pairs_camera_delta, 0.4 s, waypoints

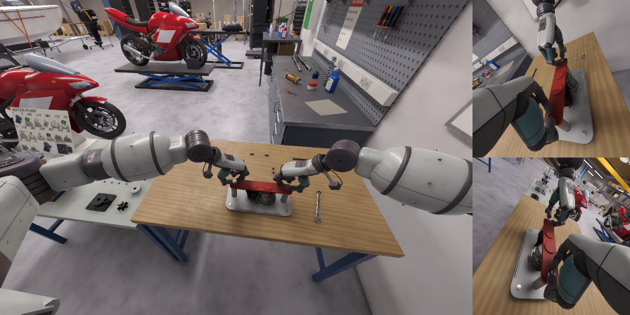R 218 128 665, 1 71 70, -89 -32 34, 6, tips 24 39 133, 27 77 136, 9 54 93. L -10 106 687, -1 72 69, -92 26 -28, 6, tips 24 -40 133, 26 -77 135, 9 -55 93. Base. Camera 670, 0 -72 -70

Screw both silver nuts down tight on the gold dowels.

R: position x=-2 y=+0 z=+0 rotation rx=-0.6 ry=-26.2 rz=-25.4 thumb thumb_x=+0 thumb_y=+0 thumb_z=+0 index index_x=+0 index_y=-1 index_z=+0 middle middle_x=+0 middle_y=+0 middle_z=+0 | L: position x=-1 y=+1 z=+0 rotation rx=+0.6 ry=-26.0 rz=-25.7 grip=-1 thumb thumb_x=+0 thumb_y=+1 thumb_z=+0 index index_x=+0 index_y=+0 index_z=+0 middle middle_x=+0 middle_y=+0 middle_z=+0 | base forward=+0 left=+0 turn_left=+0.0
